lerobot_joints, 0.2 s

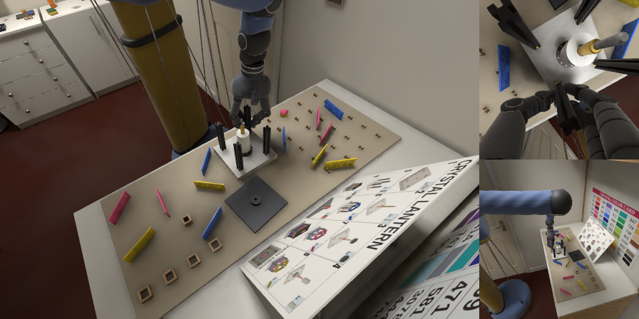R joints 92 40 -122 113 -66 -9 -57, 619 -246 960, -6 -7 -100, -78 -62 9, 0, tips 0 -13 176, 15 16 179, -15 2 174. Torso joints 929. Base. Camera 952 -676 1472, -41 45 -79, 80 60 -7
{"j1.pos": 91.9, "j2.pos": 39.7, "j3.pos": -121.9, "j4.pos": 113.2, "j5.pos": -66.2, "j6.pos": -8.7, "j7.pos": -57.1, "grip.pos": 0, "thumb_x.pos": 0.0, "thumb_y.pos": -12.9, "thumb_z.pos": 176.0, "index_x.pos": 15.2, "index_y.pos": 16.0, "index_z.pos": 178.8, "middle_x.pos": -15.2, "middle_y.pos": 1.6, "middle_z.pos": 174.3, "t1.pos": 928.6, "forward.pos": 0.0, "left.pos": 0.0, "turn_left.pos": 0.0}

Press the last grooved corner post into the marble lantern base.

{"j1.pos": 91.7, "j2.pos": 39.8, "j3.pos": -122.0, "j4.pos": 113.0, "j5.pos": -66.1, "j6.pos": -8.9, "j7.pos": -57.3, "grip.pos": 0, "thumb_x.pos": 0.0, "thumb_y.pos": -2.3, "thumb_z.pos": 171.6, "index_x.pos": 15.2, "index_y.pos": -1.4, "index_z.pos": 171.3, "middle_x.pos": -15.2, "middle_y.pos": 0.8, "middle_z.pos": 173.9, "t1.pos": 928.7, "forward.pos": 0.0, "left.pos": 0.1, "turn_left.pos": 0.0}
